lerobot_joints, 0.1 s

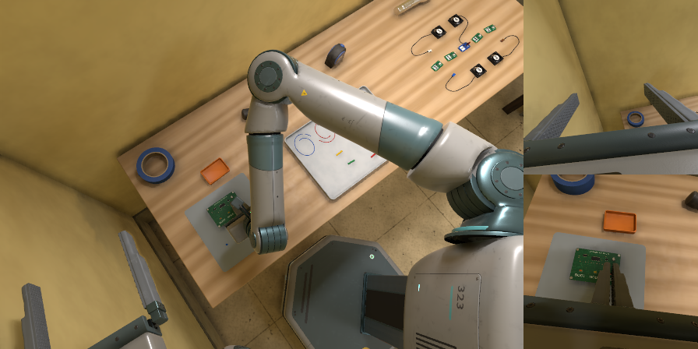R joints 84 29 -123 123 -134 94 151, 526 -229 40, 39 -39 -83, -71 -71 0, 4. L joints 56 -11 -1 115 36 -105 169, 687 -15 508, 61 -72 -32, -77 -64 -1, 128. Torso joints 760. Camera 449 -44 997, 2 -29 -96, -99 -16 3
{"right_j1.pos": 83.8, "right_j2.pos": 29.1, "right_j3.pos": -122.6, "right_j4.pos": 123.5, "right_j5.pos": -134.1, "right_j6.pos": 93.6, "right_j7.pos": 150.6, "right_grip.pos": 3, "left_j1.pos": 56.0, "left_j2.pos": -11.3, "left_j3.pos": -0.9, "left_j4.pos": 114.8, "left_j5.pos": 36.5, "left_j6.pos": -105.1, "left_j7.pos": 169.0, "left_grip.pos": 100, "t1.pos": 759.7}

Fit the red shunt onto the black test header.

{"right_j1.pos": 83.2, "right_j2.pos": 28.9, "right_j3.pos": -122.9, "right_j4.pos": 123.0, "right_j5.pos": -134.7, "right_j6.pos": 93.4, "right_j7.pos": 150.7, "right_grip.pos": 0, "left_j1.pos": 56.0, "left_j2.pos": -11.3, "left_j3.pos": -0.9, "left_j4.pos": 114.8, "left_j5.pos": 36.5, "left_j6.pos": -105.1, "left_j7.pos": 169.0, "left_grip.pos": 100, "t1.pos": 759.7}
